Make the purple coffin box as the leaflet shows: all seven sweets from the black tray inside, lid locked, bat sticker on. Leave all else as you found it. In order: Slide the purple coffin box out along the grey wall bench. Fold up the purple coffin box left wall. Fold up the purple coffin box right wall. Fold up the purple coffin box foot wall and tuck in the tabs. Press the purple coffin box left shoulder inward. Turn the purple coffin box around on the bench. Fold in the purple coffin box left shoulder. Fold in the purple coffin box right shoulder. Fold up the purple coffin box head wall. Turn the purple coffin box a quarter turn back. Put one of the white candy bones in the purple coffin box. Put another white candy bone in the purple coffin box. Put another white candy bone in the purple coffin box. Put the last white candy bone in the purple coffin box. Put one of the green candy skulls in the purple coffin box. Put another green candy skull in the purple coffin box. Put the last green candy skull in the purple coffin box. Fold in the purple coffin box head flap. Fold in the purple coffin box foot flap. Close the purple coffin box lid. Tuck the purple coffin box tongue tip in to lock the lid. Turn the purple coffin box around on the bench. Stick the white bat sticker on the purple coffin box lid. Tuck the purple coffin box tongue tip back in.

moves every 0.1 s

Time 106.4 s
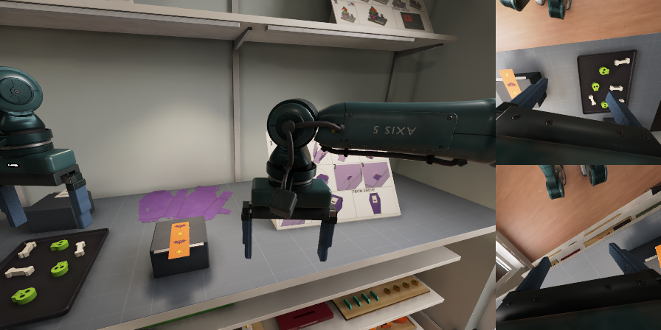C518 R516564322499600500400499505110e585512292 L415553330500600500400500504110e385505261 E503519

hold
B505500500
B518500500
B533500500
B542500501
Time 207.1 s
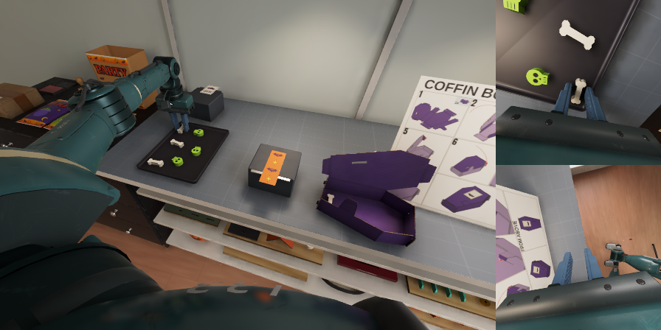C544 R632574289515598489469494405024e628531222 L439614412500600500402500520026e434552338 E531545

hold
hold
L499500500500500500493
hold
L500500500500500500496
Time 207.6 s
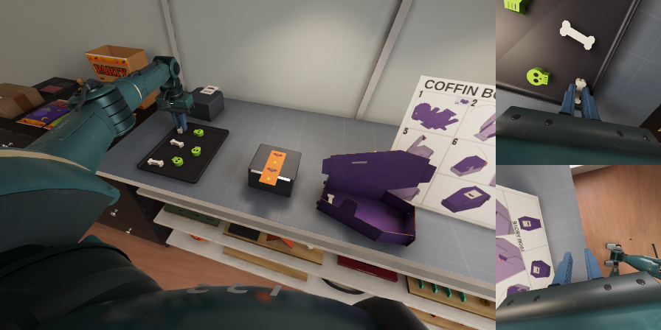C544 R632574289515598489469494405024e628531222 L439614412500600500402500520012e434552338 E531545

hold
L500500500500500500497
hold
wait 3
L508482493
L515465485
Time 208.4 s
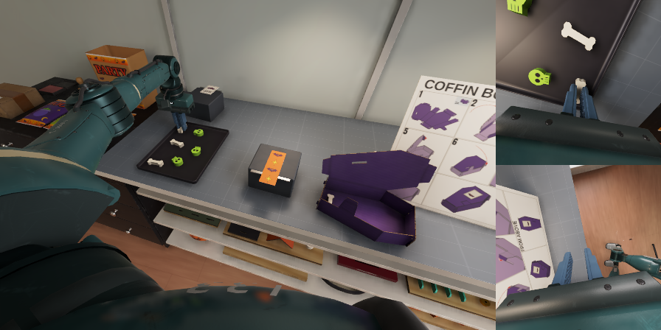C544 R632574289515598488469494405024e628531221 L440612411500600500402500520008e431551337 E531545

L523462474e464487488
L532471465500501500500e468491487
L538478458e474493488
L540479456499502499500
L541479455
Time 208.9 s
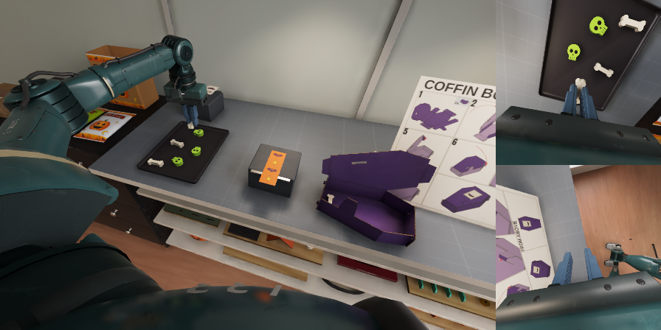C544 R632574289515598488469494405024e628531222 L457596394499600501402499522008e416547331 E531545

L542480456499502499500
L544484457
L547488459499502500500
L550493460
L552497462499502499500e522501511
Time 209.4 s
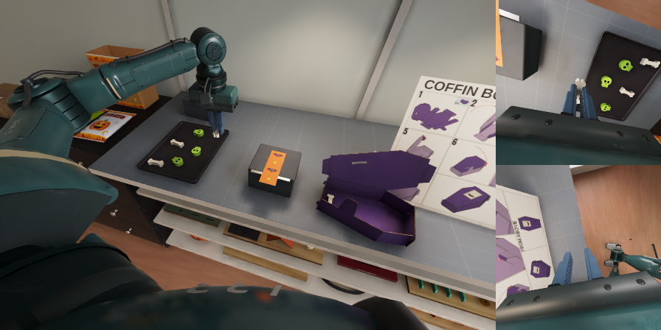C544 R632574289515598488469494405024e628532222 L478589374499600501403499525008e419547333 E531545

L551500463
L551500463499502499500
L552500463499502500500
L552500464499502500500
L552501466
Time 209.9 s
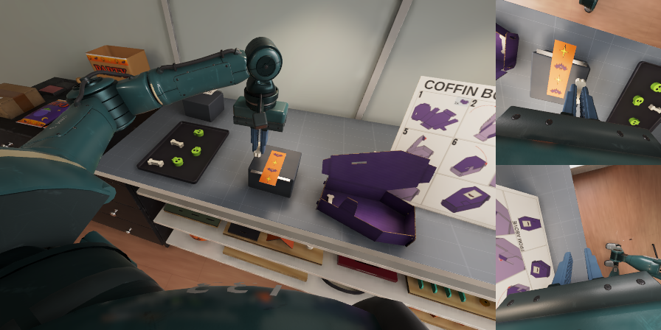C544 R632574289515598488469494405024e628532222 L509589353499600500404499528008e438550339 E531545

L553504468500502499500
L554507472500502499500e550504503
L556510474e551501500
L556511476500502500500e555504495
L556513477e553504491
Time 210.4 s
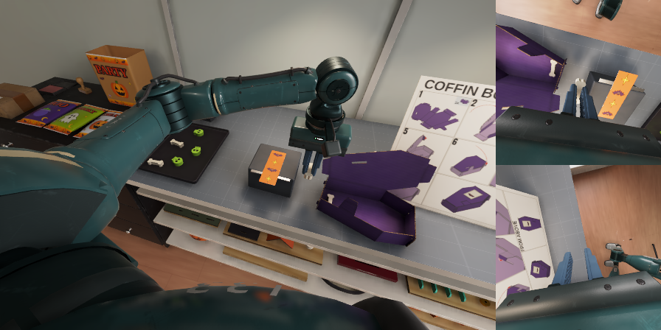C544 R632574289515598488469494405024e628531222 L539593338499600500405499531008e466552340 E531545

L553518479500501499500
L547525482
L532523488
L513512495
L502503500
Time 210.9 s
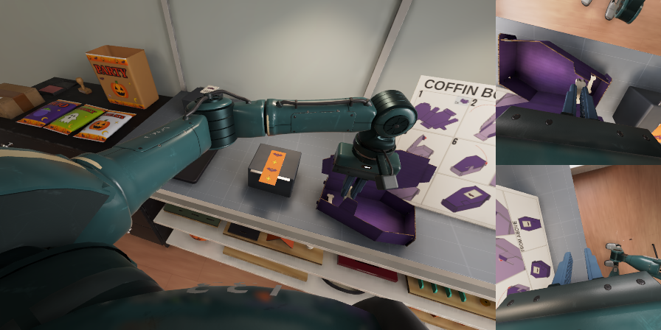C544 R632574289515598489469494405024e628531222 L559602330499600500405499532008e485555334 E531545

hold
hold
L500501500
L499505500
L499512500
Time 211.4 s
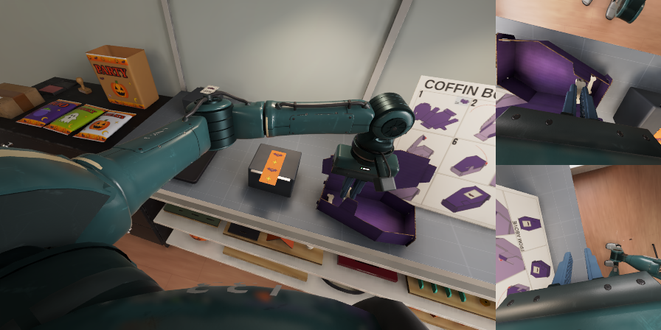C544 R632574289515598489469494405024e628531222 L558604330500600500405500532008e484556334 E531545

L499523500
L500530500
L500525500
L500515500499500500510
L500506500
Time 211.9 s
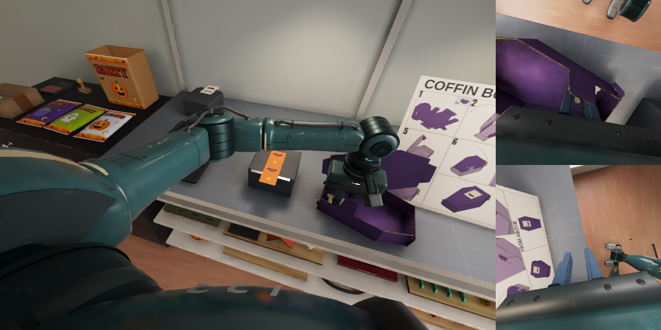C544 R632574289515598489469494405024e628531222 L558615331500600500405500532017e484561332 E531545

hold
hold
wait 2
L496475501501500500507
L488453501501501500500e491478510
L471451502500507500500e474477515
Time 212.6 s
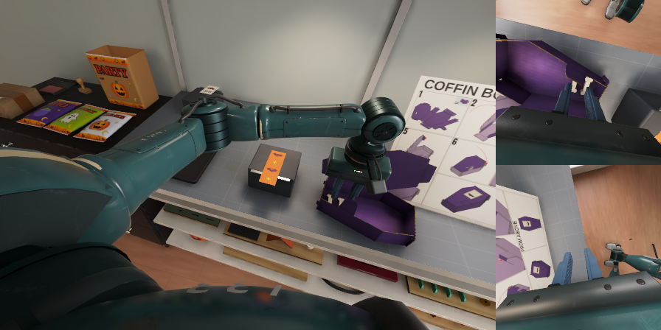C544 R632574289515598489469494405024e628532222 L555603331500600500406500534025e482557334 E531545

L455463502500514500500e460484516
L446472503500518500500e451489514
L443475503500520501500e449490510
L442476503500521501500e446484507
L441478504500521501500e444479503
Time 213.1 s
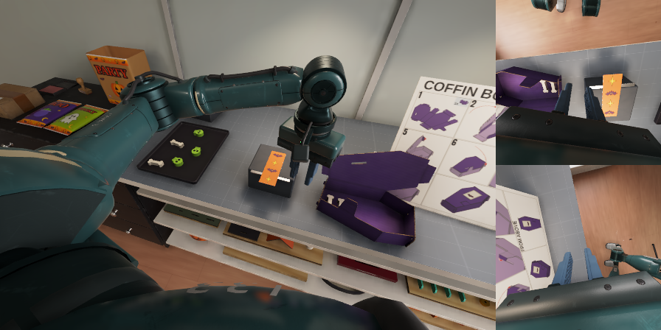C544 R632575289515598488469494405024e628532222 L526588332501600501423500563025e456550341 E531545

L440483508500521501500e440481498
L439489511500521501500
L440495514499521502500
L440498517500521502500
L440500518500521501500
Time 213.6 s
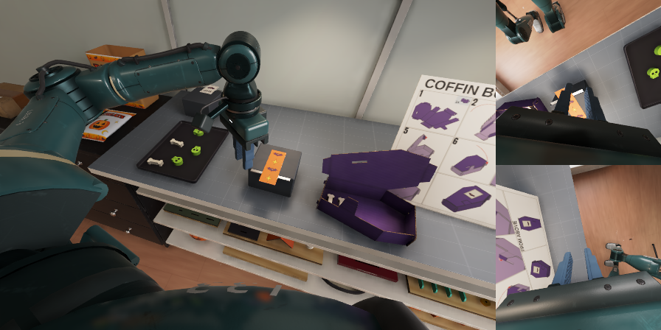C544 R632574289515598489469494405024e628531222 L494583339500600500452500588025e424544335 E531545

L440501518500521501500
L441501518500521501500
L441502519500521501500
L443506522500521501500
L445511525500521501500
